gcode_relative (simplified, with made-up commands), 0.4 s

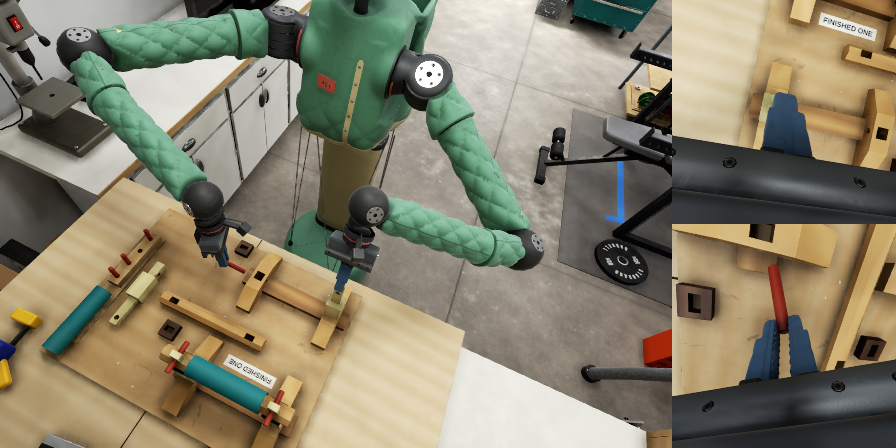R 745 -57 128, 14 18 -97, 89 41 21, 11. L 716 259 224, 54 1 -84, 3 -100 0, 0. Base. Camera 1083 327 1018, -54 -15 -83, -41 91 10

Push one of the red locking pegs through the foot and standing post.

T1 G91 G1 X-12.9 Y92.8 Z-16.7 A12.8 B7.7 C-6.2 S0.0
T2 G91 G1 X1.5 Y-0.3 Z-0.8
